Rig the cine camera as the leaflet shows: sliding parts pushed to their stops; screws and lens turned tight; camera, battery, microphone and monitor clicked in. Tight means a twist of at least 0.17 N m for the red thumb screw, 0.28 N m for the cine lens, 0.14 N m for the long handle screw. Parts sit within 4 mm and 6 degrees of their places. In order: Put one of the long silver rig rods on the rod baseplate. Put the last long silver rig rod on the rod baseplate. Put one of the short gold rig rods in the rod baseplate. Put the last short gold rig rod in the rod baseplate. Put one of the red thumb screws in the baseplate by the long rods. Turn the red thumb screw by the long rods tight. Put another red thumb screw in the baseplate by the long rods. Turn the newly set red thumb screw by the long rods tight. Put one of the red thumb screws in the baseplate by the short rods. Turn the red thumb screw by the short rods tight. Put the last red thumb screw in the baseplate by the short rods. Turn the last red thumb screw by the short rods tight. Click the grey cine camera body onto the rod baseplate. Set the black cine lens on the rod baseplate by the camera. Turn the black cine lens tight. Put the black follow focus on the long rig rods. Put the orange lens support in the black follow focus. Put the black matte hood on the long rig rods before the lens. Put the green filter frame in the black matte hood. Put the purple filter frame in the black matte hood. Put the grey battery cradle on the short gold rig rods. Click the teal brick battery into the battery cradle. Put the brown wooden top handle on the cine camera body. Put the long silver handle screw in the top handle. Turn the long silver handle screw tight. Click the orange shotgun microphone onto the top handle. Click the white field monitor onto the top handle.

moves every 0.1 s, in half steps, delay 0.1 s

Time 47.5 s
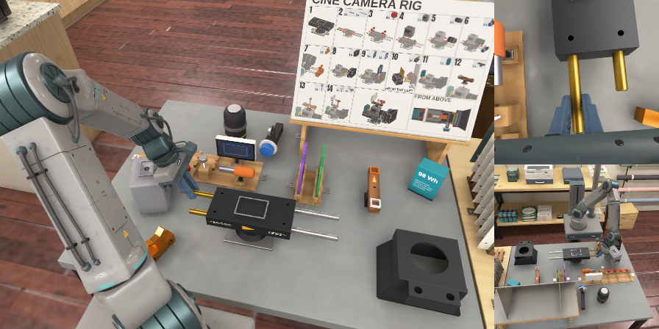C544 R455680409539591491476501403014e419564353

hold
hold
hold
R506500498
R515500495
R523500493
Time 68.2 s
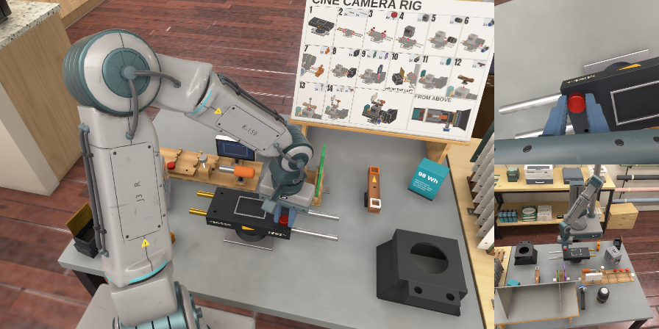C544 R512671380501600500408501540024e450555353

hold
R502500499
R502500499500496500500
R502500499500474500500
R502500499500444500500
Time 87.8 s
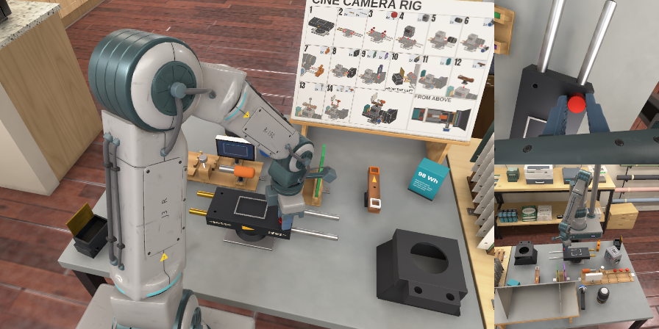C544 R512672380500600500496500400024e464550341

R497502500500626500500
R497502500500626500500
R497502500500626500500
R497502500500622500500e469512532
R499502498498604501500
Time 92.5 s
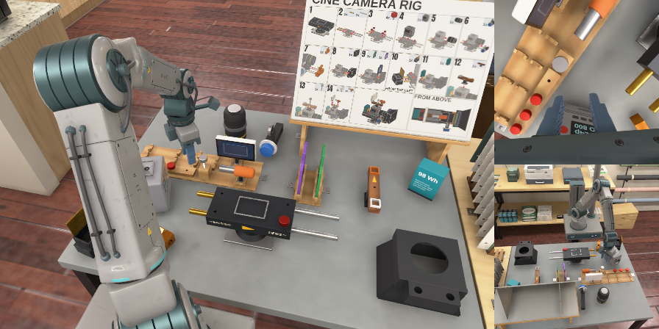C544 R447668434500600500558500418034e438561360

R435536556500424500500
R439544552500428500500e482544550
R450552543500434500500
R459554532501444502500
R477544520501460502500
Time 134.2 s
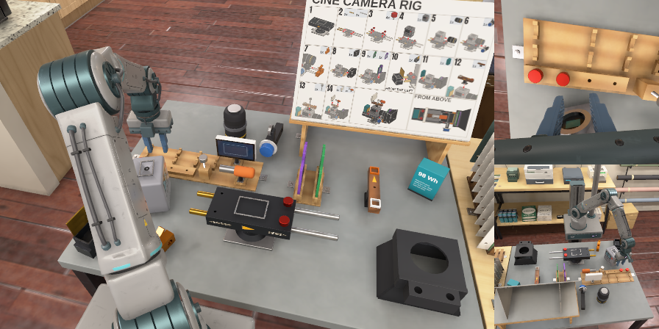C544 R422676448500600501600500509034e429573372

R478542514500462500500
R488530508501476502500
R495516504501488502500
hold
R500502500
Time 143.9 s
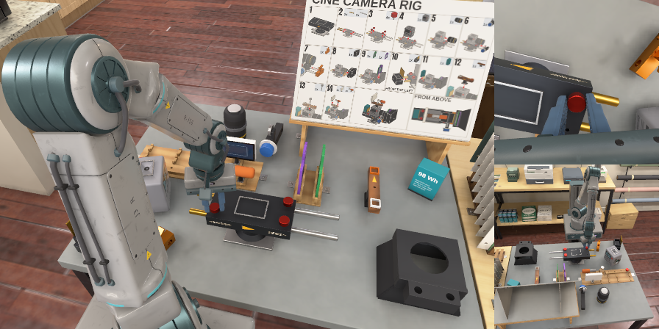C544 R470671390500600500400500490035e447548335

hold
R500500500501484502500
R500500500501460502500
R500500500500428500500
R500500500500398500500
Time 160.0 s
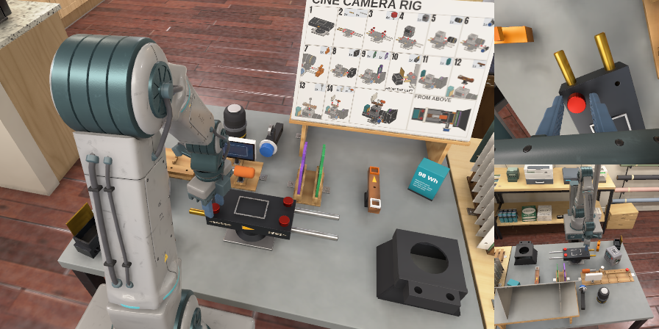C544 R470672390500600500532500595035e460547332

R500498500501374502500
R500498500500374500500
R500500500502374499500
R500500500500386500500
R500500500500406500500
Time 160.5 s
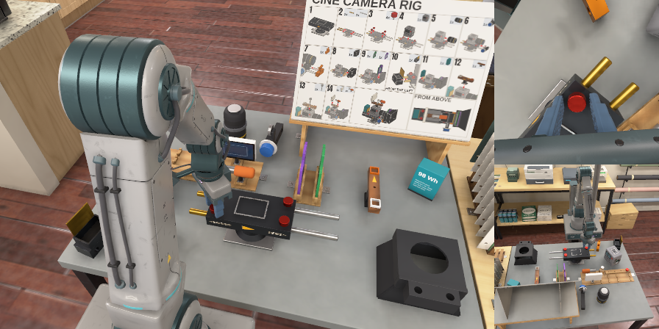C544 R470672390500600500431500572035e462547332

R501500502500438500466
R500500500500470500500
hold
hold
R500500500500516500500
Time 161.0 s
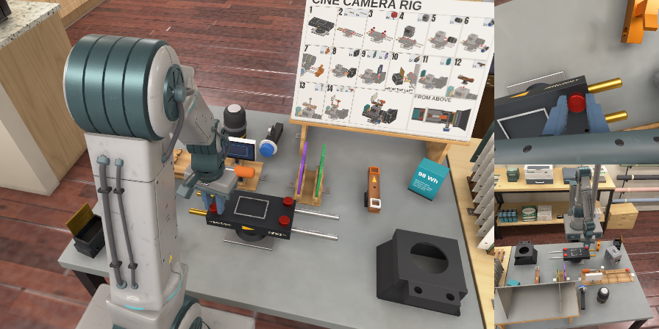C544 R470672390500600500409500541024e462547332

R500500500500542500500
R500500500500572500500
R500500500501600502500
R500500500501618502500e486500502
R500500500500626500500
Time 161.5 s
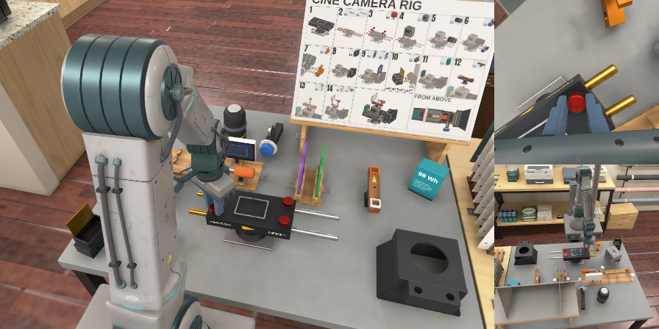C544 R470672390500600500445500583024e461547332

R500500500500626500500
R500500500500626500500
R500500500500626500500
R500500500500626500500
R500500500500626500500
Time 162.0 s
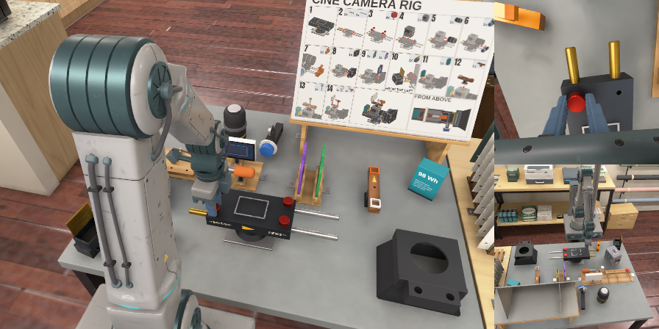C544 R470672390500600500549500587024e458547332

R500500500500628500500
R500500500500628500500
R500500500500626500500
R500500500500626500500
R500500500500626500500
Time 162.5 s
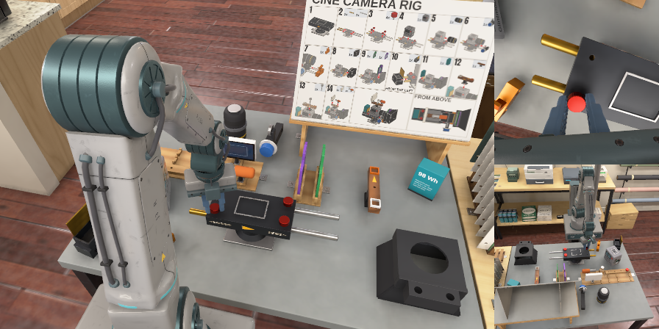C544 R470672390500600500600500496024e456547333

R500500500500626500500
R500500500500626500500
R500500500500626500500
R500500500500626500500e483502504
R500500500500626500500
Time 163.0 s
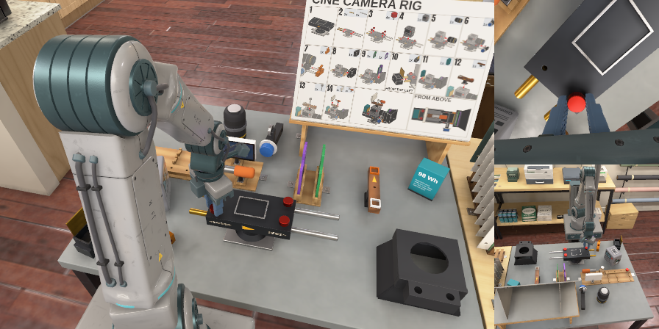C544 R470672390500600500542500409024e454547333

R500500500500626500500
R500500500500626500500
R500502500500626500500
R500502500500628500500
R500502500500628500500
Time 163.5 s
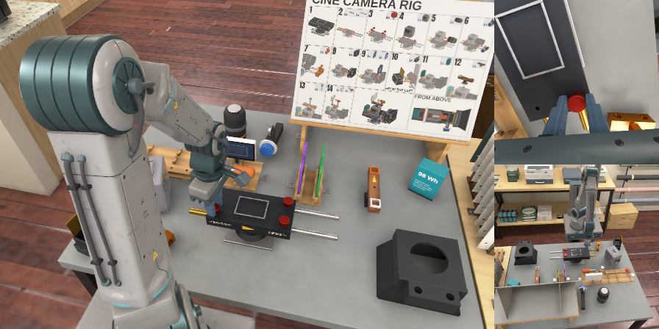C544 R470672390500600500439500421024e450548334

R500502500500614500500
R500502500500592500500
R500502500500562500500
R499502498500530500500
hold
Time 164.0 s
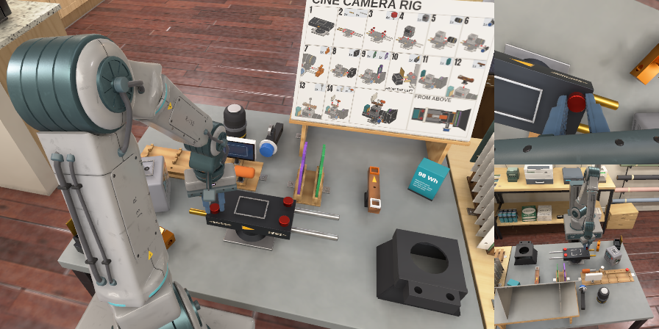C544 R470672390500600500401500489024e447548335

hold
R499502498500500500511
hold
hold
hold
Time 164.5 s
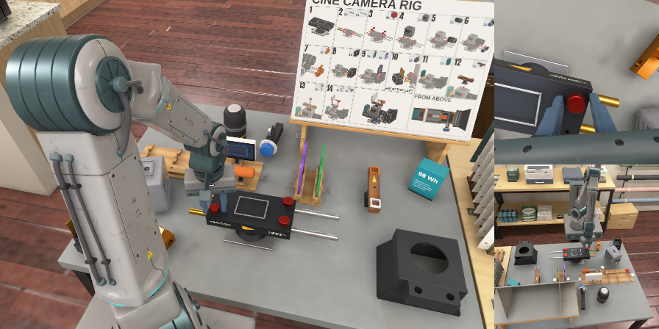C544 R470672390500600500400500490035e447548335

R501498502500494500500
R500498500500472500500
R502500499500444500500
R502500499500412500500
R501500502500390500500
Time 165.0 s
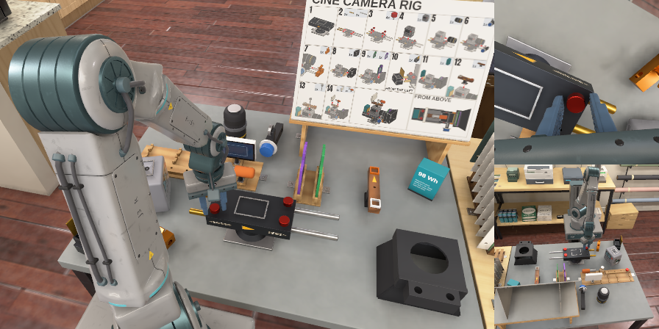C544 R470672390500600500410500456035e449548334

R501500502500378500500
R500500500500374500500
R500500500500374500500
R500498500500374500500
R500500500500374500500
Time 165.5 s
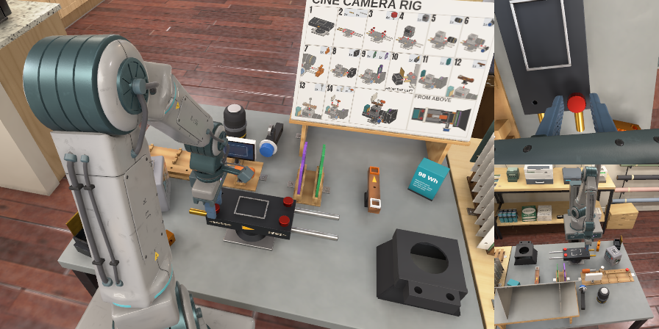C544 R470672390500600500496500400035e453547334

R500500500500374500500
R500500500500374500500
R500498500500374500500
R500500500500374500500
R500500500500374500500
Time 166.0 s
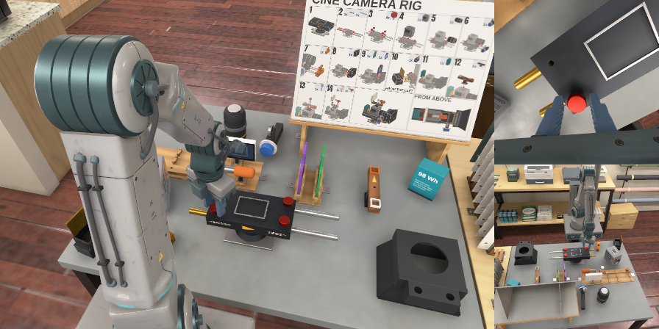C544 R470672390500600500587500451035e456547333

R500500500500374500500
R500500500500372500500
R502500499500374500500
R500500500500374500500
R500500500502374499500
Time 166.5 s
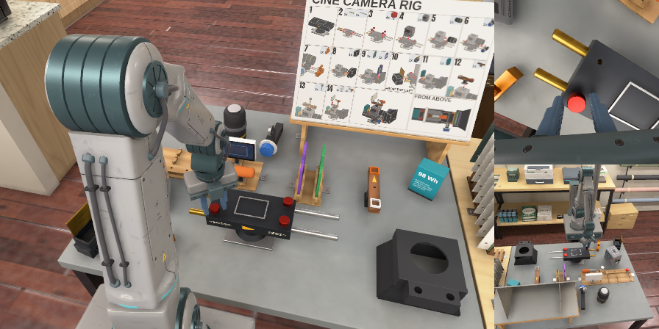C544 R470672390499600500583500555035e458547333

R500500500502374499500
R500500500500374500500
R500500500500374500500
R500500500500374500500
R502500499502374499500
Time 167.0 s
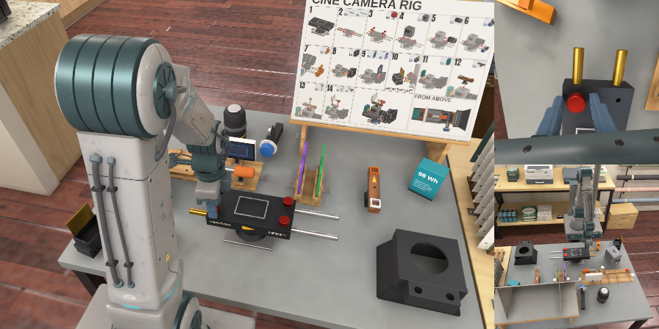C544 R470672390499600500489500599035e460547332

R500498500502374499500
R500500500500376500500
R500500500500396500500
R500500500500420500466
R500500500500454500500
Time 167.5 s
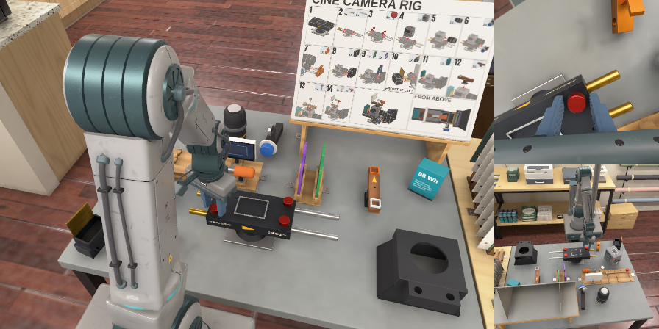C544 R470672390500600500413499549033e462547332

hold
hold
R500500500500506500500
R500500500500528500500
R500500500500556500500
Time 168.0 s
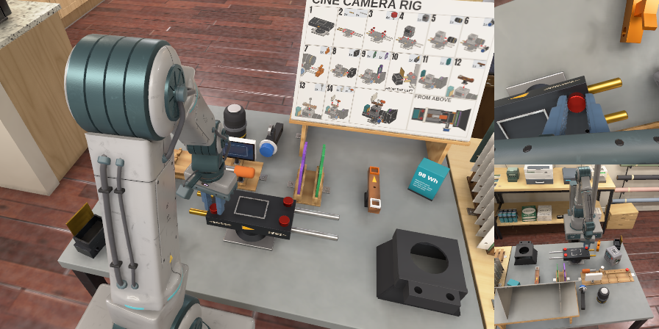C544 R470672390500600500412499548024e462547332

R500500500500588500500
R500500500500610500500
R500500500500622500500e484500503
R500500500500626500500
R500500500500626500500
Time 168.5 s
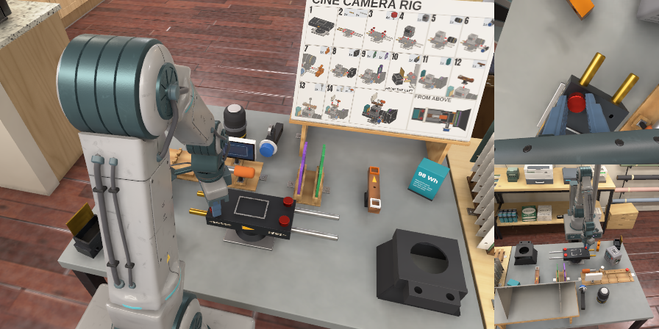C544 R470672390500600500485500599024e460547332

R500500500500626500500
R500500500500626500500
R500500500500626500500
R500500500500626500500
R500500500500626500500
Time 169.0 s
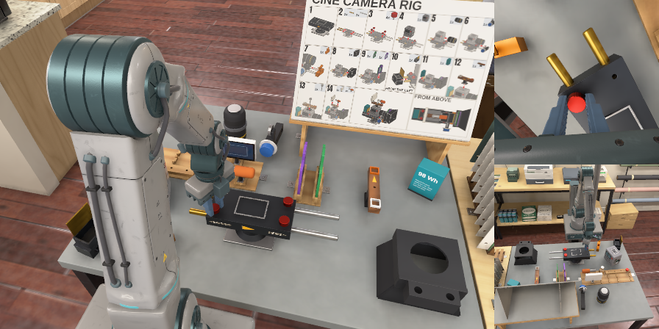C544 R470672390500600500581500559024e458547333

R500500500501626502500
R500500500501624502500
R500500500500624500500
R500500500498626501500
R500500500500626500500
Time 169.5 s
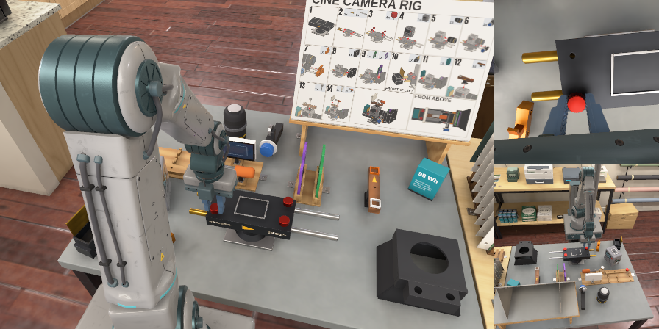C544 R470672390500600500589500455024e456547333

R500500500500626500500
R500500500500626500500
R500500500500626500500e483502504
R499500498500626500500
R499500498500626500500
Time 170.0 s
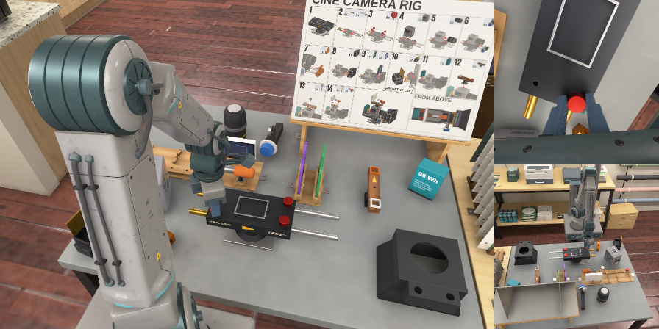C544 R470672390500600500502500400024e452547334

R500502500500626500500
R500502500500624500500
R500502500500606500500
R500502500500582500500
R500500500500548500500
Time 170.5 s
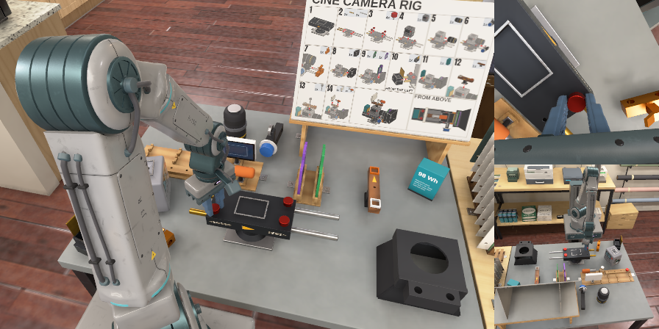C544 R470672390500600500421500439024e449548335

hold
hold
hold
R502500499500502500510
hold
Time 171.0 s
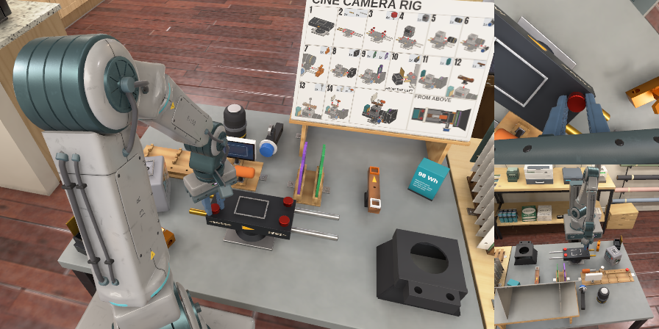C544 R470672390500600500416500446034e449548335

hold
hold
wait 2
R498486501500498500500
R498472507500494500500
R490460522504482499500
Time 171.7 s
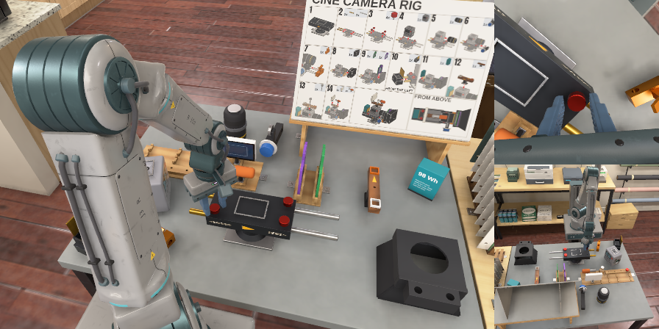C544 R470669391500600500416500445034e450547332

R483458538505470496500
R471464559505452493500
R462472575505438493500
R453482583503426492500
R450488583502422490500
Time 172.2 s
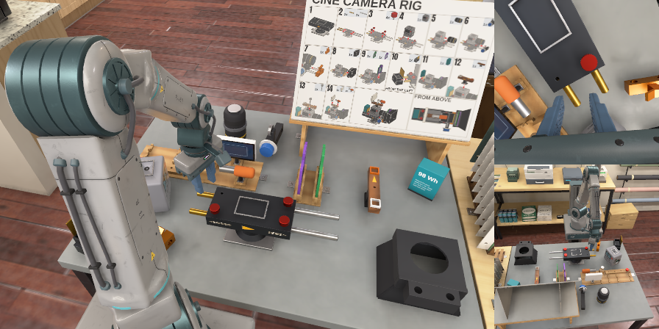C544 R462661406504600505447506415034e447548334

R447494580501422489500
R446498575499422490500
R445502574497422490500
R443504572495422491500
R442508571496422493500
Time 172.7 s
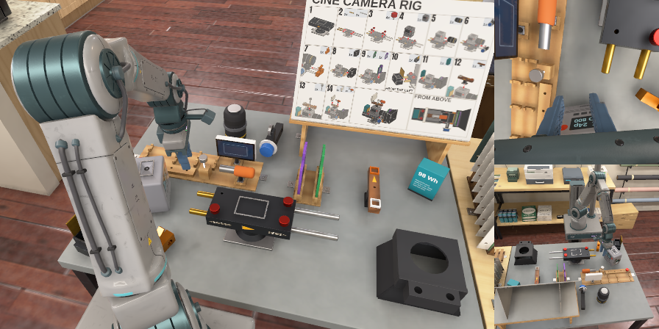C544 R448661425509599507514506401034e441553347

R441512569496420493500
R438516566495420494500
R435520566495420494500
R434522564495422497500
R435524559495422497500e485540553
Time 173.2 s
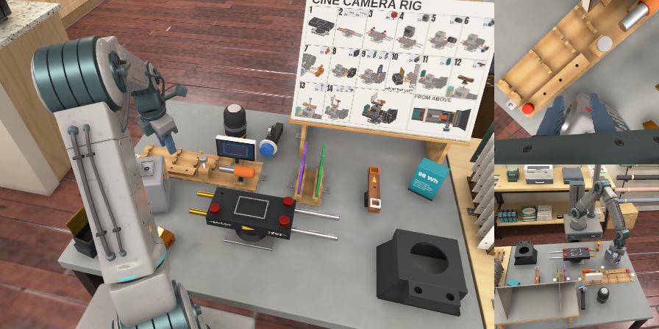C544 R432665442509599509574499433034e437562361

R433530557494420500500e486544554
R429536553494420500500e492548555
R431540546494422502500e497550555
R433544536493426504500
R440548520493434504500
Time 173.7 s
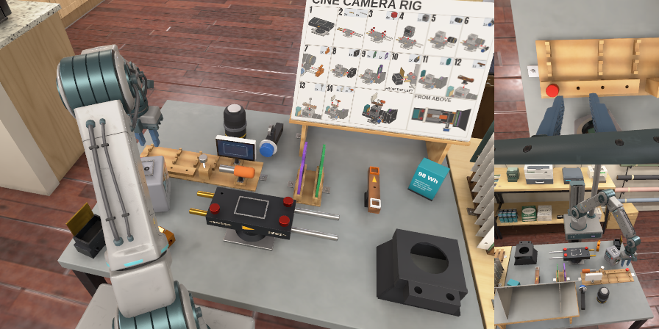C544 R415674454503600506600497495034e434574375

R451550505491444502500
R468540493491460502500
R481528490491474502500
R492516494496488501500
R497506497
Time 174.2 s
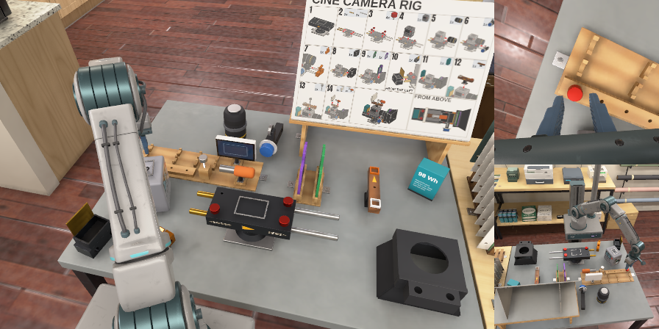C544 R407684453500600500596500528034e434582381

hold
hold
hold
R500508500
R499516498500498500500
R499528498
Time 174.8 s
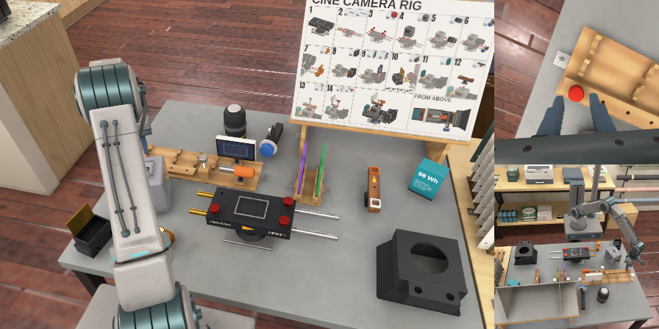C544 R407685453500600500596500527034e434582381

R499532498
R502528499
R500520500
hold
hold
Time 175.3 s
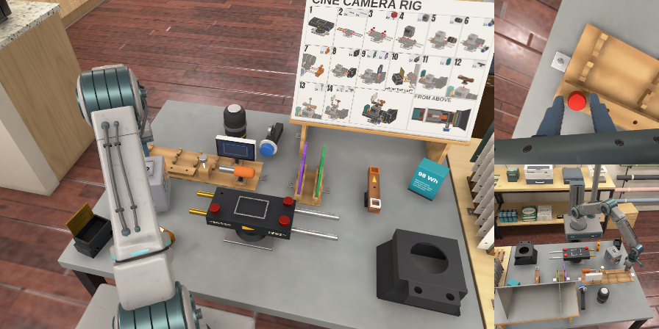C544 R407691453500600500596500528034e433585383

hold
R502500499500500500466
hold
hold
hold
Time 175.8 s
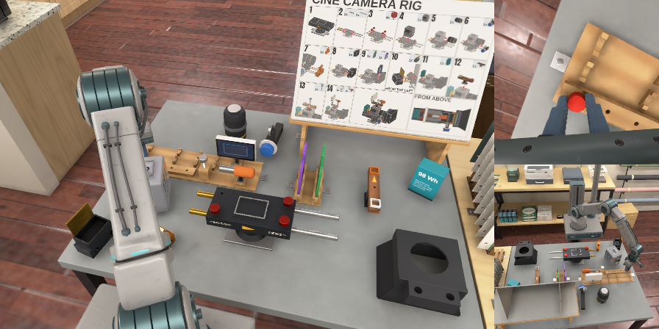C544 R407691453500600500596500528024e433585383

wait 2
R501488502
R503474503
R511460506500492500500
R520454511501482502500
R542450512500464500500
R562454505500450500500
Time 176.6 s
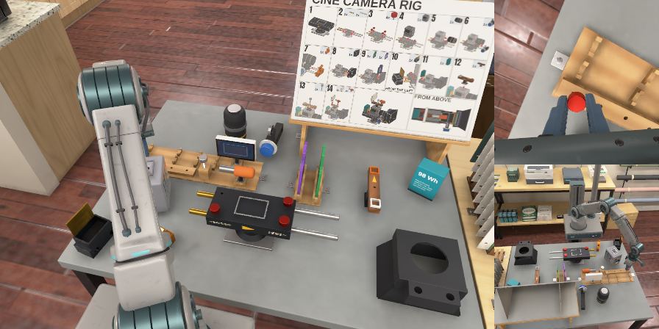C544 R409683454500600500593500536024e437581381

R577458489500436500500
R587460473500428500500
R588462458500424500500
R589468450499424498500
R588472443499424498500
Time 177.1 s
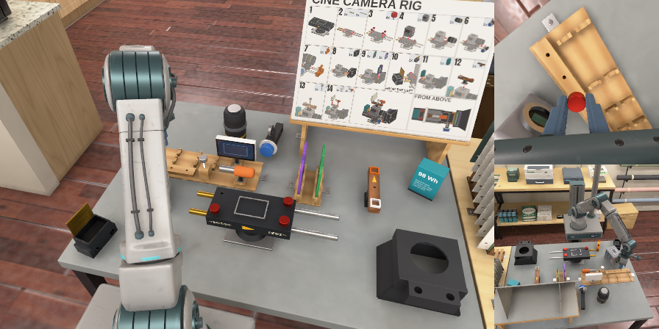C544 R430673449500600501557500582024e454570374

R584474438499422498500
R585476433500422500500
R583478428500422500500
R584482423497424500500
R583486418497424500500
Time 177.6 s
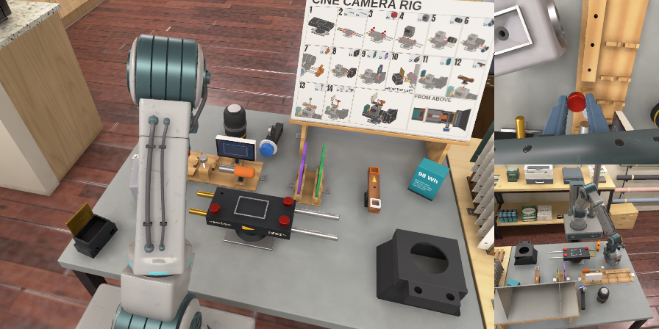C544 R451667433500600501494499600024e468559358

R580492413499426498500
R576496411500428500500
R563500414500438500500
R550506426500450500500
R532508446499466498500
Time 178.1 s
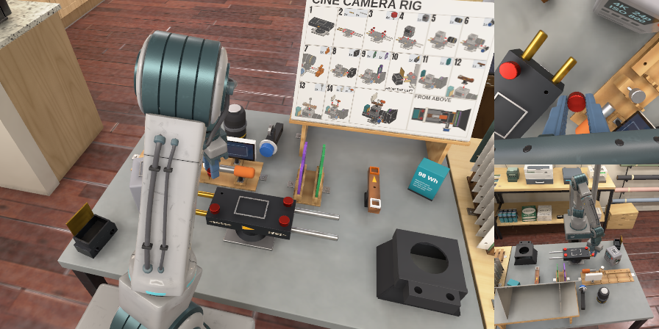C544 R470666411500600501439499579024e474551341

R518506463497480500500
R508502482498490501500
R505502493500496500500
hold
R500500500
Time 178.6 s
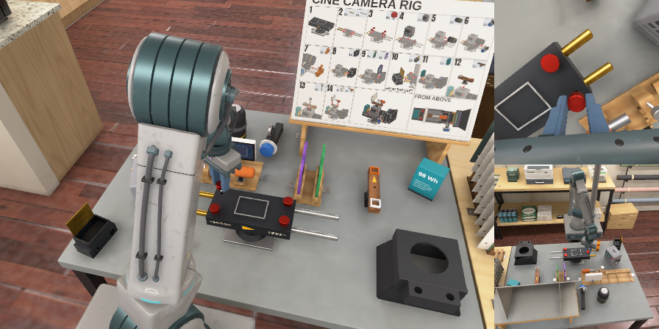C544 R474667405500600500429500570024e474550338

hold
hold
R500506500
R500510500
R500514500
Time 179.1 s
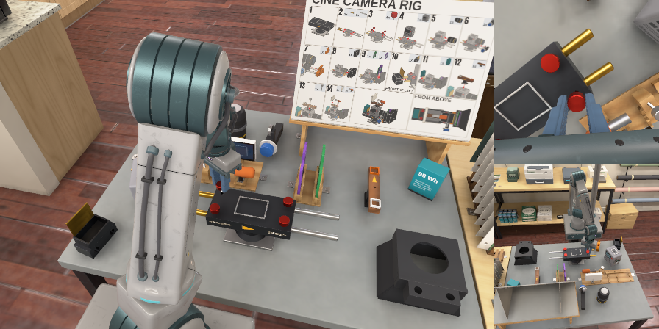C544 R474668405500600500429500570024e475551338

R500512500
R500512500
R500510500
R502508499
R502506499
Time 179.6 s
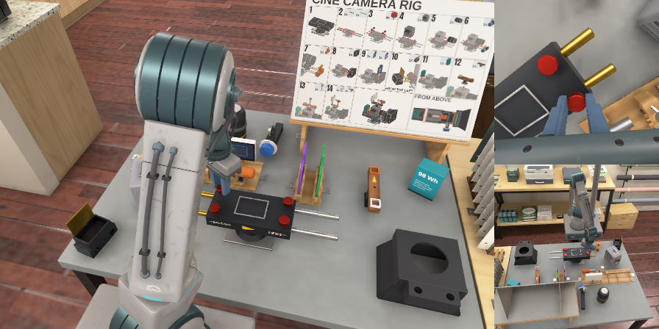C544 R473671405500600500429500570024e476551340

R500504500
hold
hold
R502502499500526500500
R502502499500556500500
R502502499500588500500
